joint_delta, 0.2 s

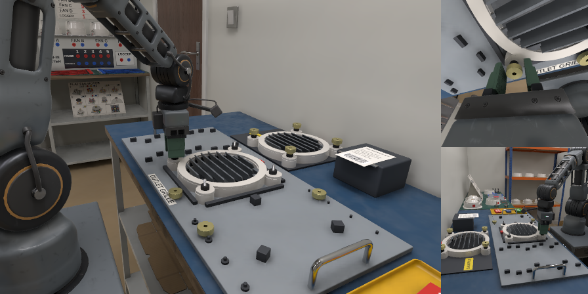R joints -31 6 123 0 51 41, 364 183 863, 1 0 -100, -18 -98 0, 35. Torso joints 361. Base. Camera 132 -475 1129, 45 82 -35, 88 -47 3

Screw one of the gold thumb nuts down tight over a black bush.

R501500500502500214500 B500500500
